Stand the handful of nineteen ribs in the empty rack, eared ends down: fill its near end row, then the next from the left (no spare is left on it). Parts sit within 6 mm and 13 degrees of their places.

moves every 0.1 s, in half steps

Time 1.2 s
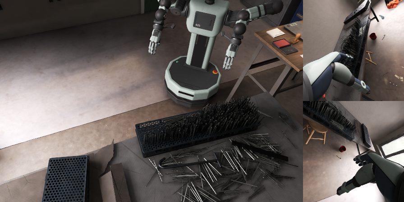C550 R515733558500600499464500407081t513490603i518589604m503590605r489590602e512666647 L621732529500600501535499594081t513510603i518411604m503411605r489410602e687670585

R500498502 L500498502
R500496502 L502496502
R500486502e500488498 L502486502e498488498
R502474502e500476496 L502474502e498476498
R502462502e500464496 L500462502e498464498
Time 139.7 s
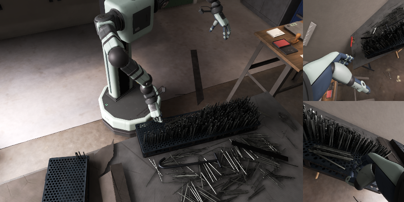C550 R524773451542591503506500400004t515527590i515551591m505536563r492534555e469671461 L599689537499600500426499568081t513510603i518411604m503411605r489410602e571627619

hold
hold
R514500503
R526504505
R532506503500498500500
R530508503
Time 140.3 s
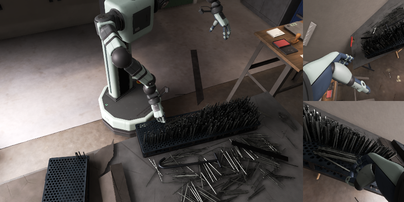C550 R530775452542591503506500400004t515527590i515551592m505536563r492534556e472673462 L599689537499600500426499568081t513510603i518411604m503411605r489410602e571627619

R520508504
R510510503
hold
hold
Rt500502500i500499500
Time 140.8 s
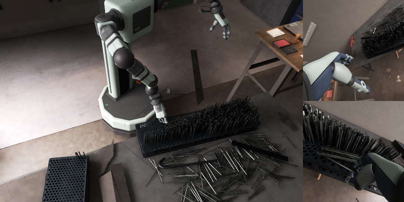C550 R532776452542591503506500400004t515527590i515551591m505536563r492534556e475675463 L599689537499600500426499568081t513510603i518411604m503411605r489410602e571627619

Rt500506500i501495500
hold
Ri500495500
Rt500503500i500495500
Rt500502500i500495500
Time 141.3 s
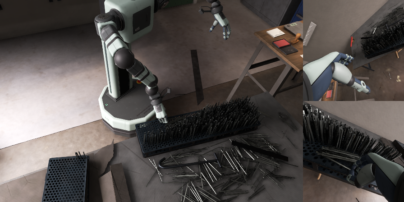C550 R532776452542591503506500400000t515533591i516546592m505536563r492534556e475675463 L599689537499600500426499568081t513510603i518411604m503411605r489410602e571627619

Rt500501500i500498500
Rt500501498i500498498m500500499r500500499
Rt501502497i501497497m500500497r500500497
Rt500504498i501496498
Rm500500497
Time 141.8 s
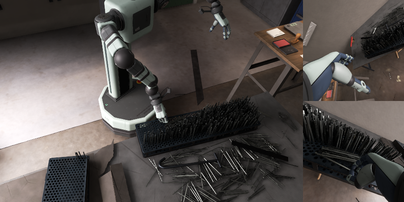C550 R532776452542591503506500400000t515532590i516545592m505536560r492534553e475675463 L599689537499600500426499568081t513510603i518411604m503411605r489410602e571627619

Rt500504499m500500497r500500498
Rr500500498
Rm500500497
R496498500
R480498498m500501498r500501499
R466496497
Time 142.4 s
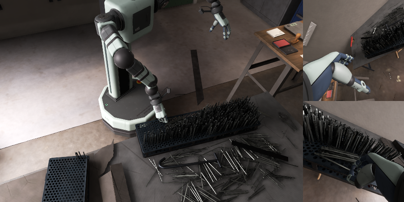C550 R531776452542591503507500400000t515532591i516545592m505537556r492534551e474674462 L599689537499600500426499568081t513510603i518411604m503411605r489410602e571627619

R464490494497500506500
R474482495497498514500
R490472497494494522500
R503468494489490527500
R511466491485486529500
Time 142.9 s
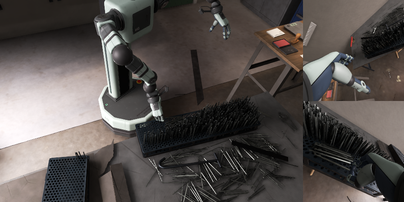C550 R525771450529596500511497401000t515532591i516545592m505537555r492535550e474669463 L599689537499600500426499568081t513510603i518411604m503411605r489410602e571627619

R511468487481482528500
R512468485481480528500
R513470487481478528500
R517470490481478526500
R519470492479478526500
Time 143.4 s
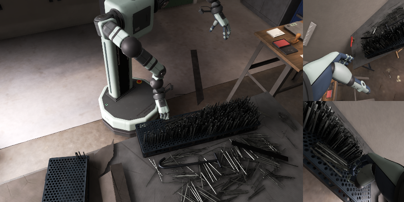C550 R529764447506599487531486406000t515532591i516545592m505537555r492535550e484662469 L599689537499600500426499568081t513510603i518411604m503411605r489410602e571627619

R519470492481478526500
R521472494481478528500
R522474496481478528500e535494530
R524476500481478526500e537498532
R526476501481478526500e535500532
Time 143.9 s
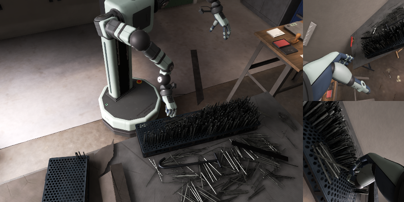C550 R534757445486594470552482417000t515532591i516545592m505537555r492535550e493659477 L599689537499600500426499568081t513510603i518411604m503411605r489410602e571627619

R526476503481478526500
R528478505481478526500
R528478505479480526500
R520470504481480526500
R506454503481478526500
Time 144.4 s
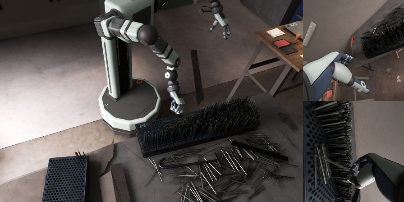C550 R541750445471582451571484432000t515532591i516545592m505537555r492535550e501658486 L599689537499600500426499568081t513510603i518411604m503411605r489410602e571627619

R480430494484480525500
R455412488486484521500
R436410480488486517500
R424424472490488515500
R411448461493492511500
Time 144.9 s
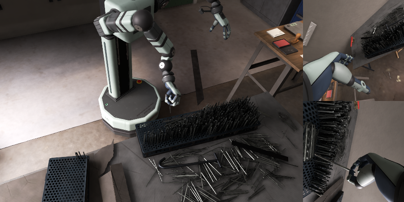C550 R530730441466569436583491445000t515532591i516545592m505537555r492535550e493640487 L599689537499600500426499568081t513510603i518411604m503411605r489410602e571627619

R404468452495494508500e424462460
R398486450498496504500e416476452
R397494448498498504500e412484453
R397498448e406488457
R399498448500498502500e393488461
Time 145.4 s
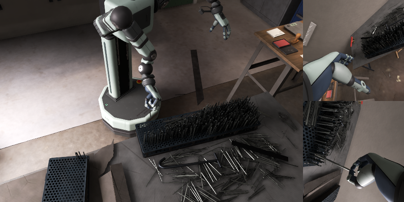C550 R504725427465565433585493448000t515532591i516545592m505537555r492535550e470633477 L599689537499600500426499568081t513510603i518411604m503411605r489410602e571627619

R400496450500498502500e383490468
R400496450498498502500e378496478
R399498448498498502500e378500490
R399498448498496502500e388502499
R401496448498496502500e401504506
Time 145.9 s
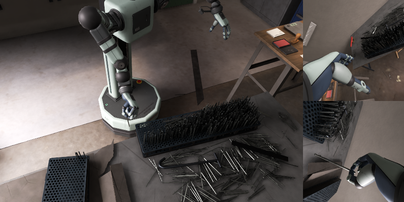C550 R477725413464564432586494450000t514532591i516545592m505537555r492535550e439631472 L598689537499600500426499568081t513510603i518411604m503411605r489410602e571627619

R403496448e423506509
R401498448498498502500e465498509
R399496446498498502500e502494504
R399494446498498504500t502503498r500500499e514500497
R399494448498498504500e503512490
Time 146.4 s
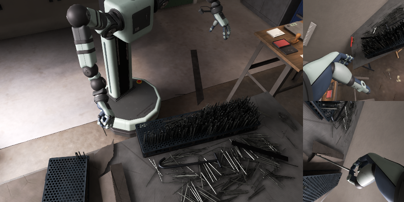C550 R451724399464562430587496452000t515532591i516545592m505537555r492535550e431631474 L599689537499600500426499568081t513510603i518411604m503411605r489410602e571627619

R399496448498496502500e481522488
R399496448e465532487
R399496448496498502500e459536488
R401496448e457540488
R410498455498498502500e461542488
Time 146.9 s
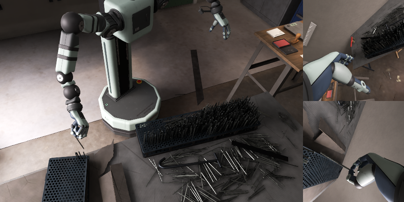C550 R424723385465560428589497454000t516532591i516545592m505537555r492535549e422639471 L598688537499600500426499568081t513510603i518411604m503411605r489410602e571627619

R425496463498498502500e467538491
R448496475e476528496
R469496487
R484496494
R492496497
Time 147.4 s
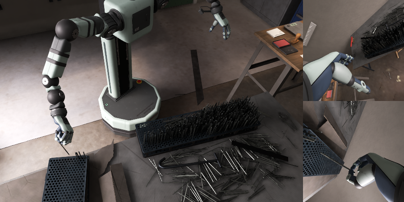C550 R412723379465559427589497455000t516532591i516545592m505537555r492535549e417645470 L598689537499600500426499568081t513510603i518411604m503411605r489410602e571627619

R496498500
hold
hold
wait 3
R502496504
hold
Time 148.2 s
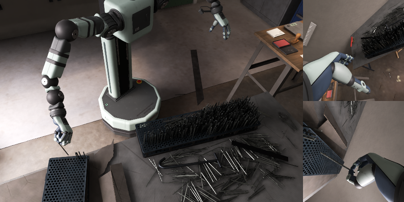C550 R411723378465559427589497455000t516532591i516545592m505537555r492535549e416646470 L598689537499600500426499568081t513510603i518411604m503411605r489410602e571627619

hold
hold
R500516502506500505500t499503499i500496497
R500536502511498509500
R502552502513498509500
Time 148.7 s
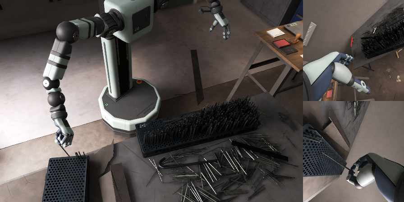C550 R411728378463561430589503455000t515532591i516544592m505537555r492535549e417647469 L598689537499600500426499568081t513510603i518411604m503411605r489410602e571627619

R503558506513498507500
R505558513510498505500
R507550515506498505500
R507536513
R505522511
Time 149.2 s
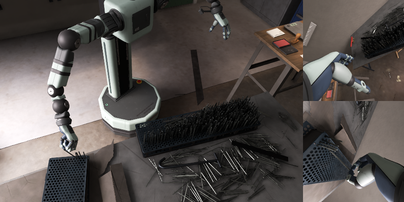C550 R413741380461564433590509457000t515531591i516543591m505537555r492535549e418654466 L598689537499600500426499568081t513510603i518411604m503411605r489410602e571627619

R503512508t500505498i500498500
R501506506
hold
hold
R500498502
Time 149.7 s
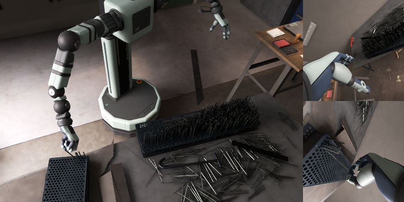C550 R413743381461564433590509457000t515532592i516544591m505537555r492535549e418655465 L598689537499600500426499568081t513510603i518411604m503411605r489410602e571627619

hold
hold
hold
R500498504498500502500
hold
R500498504496500504500t501505496i500498499e496500502
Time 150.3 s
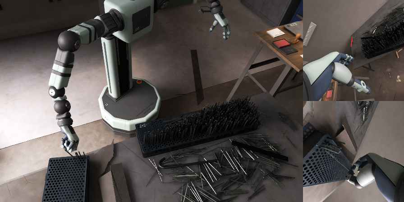C550 R413743381461563433590510457000t515532592i516544591m505537555r492535549e418656465 L598689537499600500426499568081t513510603i518411604m503411605r489410602e571627619

R500498502496500504500
R500498502496500504500
R500500502496498504500
R502500504493498505500
hold
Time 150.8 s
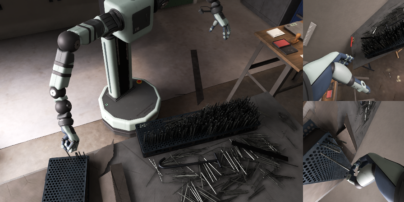C550 R413743381459559430590511457000t515532591i516545592m505537555r492535549e417656465 L598689537499600500426499568081t513510603i518411604m503411605r489410602e571627619

R502498504496500504500
R500498502496500504500
R500498502495500506500
R500498502496500504500
R500498504494498503500
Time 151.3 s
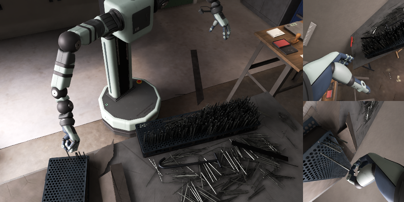C550 R413743381457554428589513457000t515532590i516545592m505537555r492535549e418656465 L598689537499600500426499568081t513510603i518411604m503411605r489410602e571627619

R500500504494498503500
R500500504496500504500
R500498502496500504500
R500498502496500504500
R500498504496500504500
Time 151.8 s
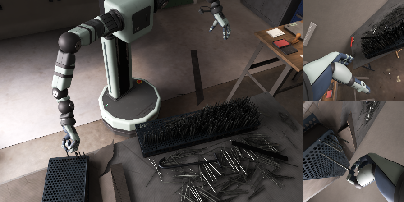C550 R413743381456550425589514457000t515532590i516545592m505537555r492535549e418657465 L598689537499600500426499568081t513510603i518411604m503411605r489410602e571627619

R500498504
hold
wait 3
R500498502500500498500
R500498502500500496500
R500496502501500494500i501496498
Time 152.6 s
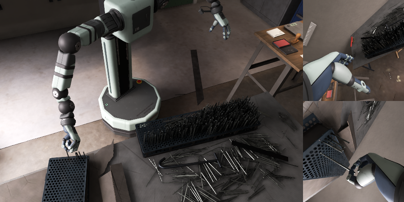C550 R413744381456550425589513457000t515532590i516545592m505537555r492535549e418657465 L598689537499600500426499568081t513510603i518411604m503411605r489410602e571627619

R500496502501500494500t500503499
R500496502501500494500
R498496502501500494500
R498496502501502494500
R500498502501502494500
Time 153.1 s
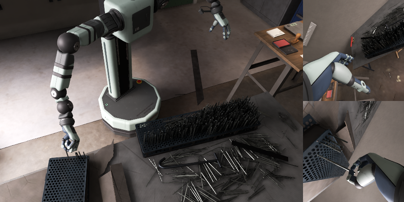C550 R413743381459553426589508456000t515532591i516545592m505537555r492535549e417658465 L598689537499600500426499568081t513510603i518411604m503411605r489410602e571627619

R500498502501500494500
R500498502501500494500
R500496502501500494500
R500496502501500494500
R500496502500500496500
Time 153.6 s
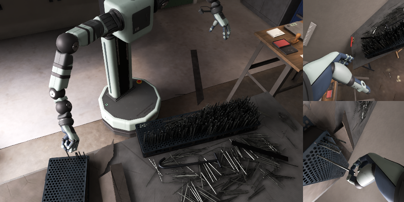C550 R413743381461555426590504456000t515532591i516545592m505537555r492535549e415659465 L598689537499600500426499568081t513510603i518411604m503411605r489410602e571627619

R500496504500500496500
Rt500504498
hold
R500498502
hold
hold
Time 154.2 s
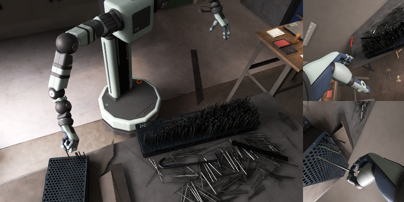C550 R413743381462556426590503456000t515532591i516545592m505537555r492535549e415659466 L598689537499600500426499568081t513510603i518411604m503411605r489410602e571627619

R500498502500502498500
R500498502502502496500
R500498502505500494500
R498496502505500494500
R498496502503500494500
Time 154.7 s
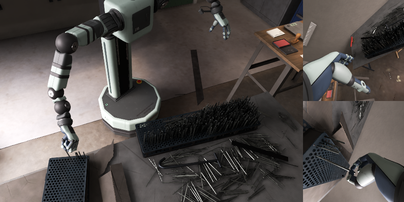C550 R413743381464560428590501455000t515532591i516545592m505537555r492535549e414659466 L598689537499600500426499568081t513510603i518411604m503411605r489410602e571627619

R500496502503500494500
R500498504504500496500
R500496504504500496500
R500496502503500494500
R500498502503500494500
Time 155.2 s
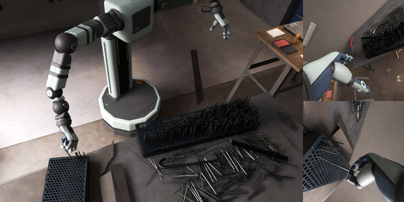C550 R413743381467563430589498455000t515532591i516545592m505537555r492535549e414659466 L598689537499600500426499568081t513510603i518411604m503411605r489410602e571627619

R500498502504500496500
R500496502502500496500
hold
hold
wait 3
R500502504
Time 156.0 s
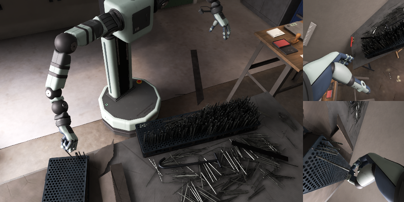C550 R413743381468565431589497455000t515532591i516545592m505537555r492535549e413659466 L598689537499600500426499568081t513510603i518411604m503411605r489410602e571627619

R499508506498502498500t501504497
R499510506
R500512504
R500508502
R500506502
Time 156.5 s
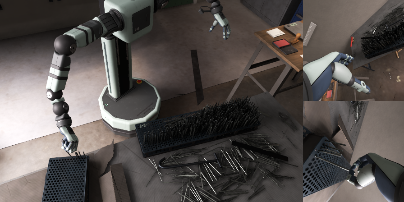C550 R413746382468565431589496455000t515532590i516545592m505537555r492535549e412662466 L598689537499600500426499568081t513510603i518411604m503411605r489410602e571627619

hold
R500500504
hold
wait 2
R502498504
R502498504498500500500
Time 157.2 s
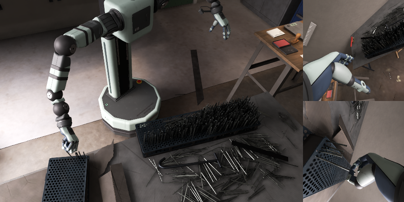C550 R413747382468565431589496455000t515532590i516545592m505537555r492535549e412662466 L598689537499600500426499568081t513510603i518411604m503411605r489410602e571627619

R502498504
R501498506498500502500
R501498506498500502500
R501498506496500502500
R502498504
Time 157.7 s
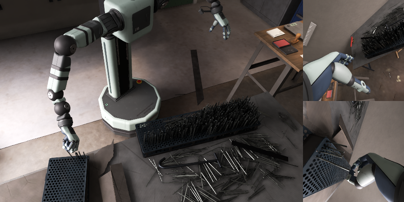C550 R413747383467563429589495455000t515532590i516545592m505537555r492535549e412662466 L598689537499600500426499568081t513510603i518411604m503411605r489410602e571627619

R502498504
R502500504498500500500
R501502506
R501508506
R502510504
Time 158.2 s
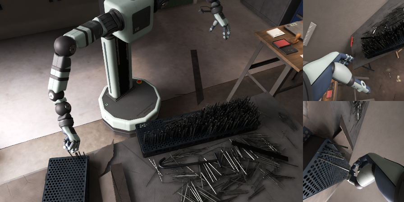C550 R414749383467562429589495455000t515532590i516545592m505537555r492535549e412663466 L598689537499600500426499568081t513510603i518411604m503411605r489410602e571627619

R500510504
R500508504e490512503
hold
R500502502
Rt501504499
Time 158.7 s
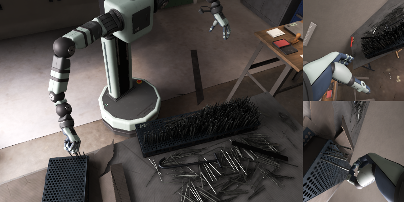C550 R413751384467562429589495455000t515532590i516545592m505537555r492535549e410665467 L598689537499600500426499568081t513510603i518411604m503411605r489410602e571627619

hold
hold
R501500506496500502500
R501504510492500501500
R499508512490500501500
